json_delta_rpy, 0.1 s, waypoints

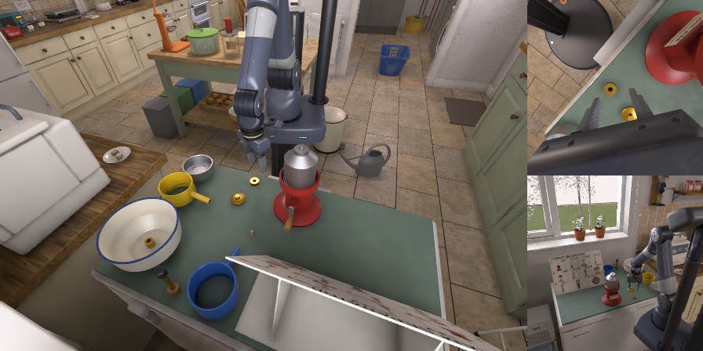R 392 -63 112, -3 3 -100, 70 71 0, 51. Base. Camera 991 58 645, -71 -12 -69, -12 99 -5

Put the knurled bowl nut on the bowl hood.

{"arm": {"position": {"x": -8.2, "y": -15.1, "z": -34.0}, "rotation": {"roll": -1.8, "pitch": -1.7, "yaw": 8.7}}, "base": {"forward": 0.2, "left": -0.1, "turn_left": 0.0}}
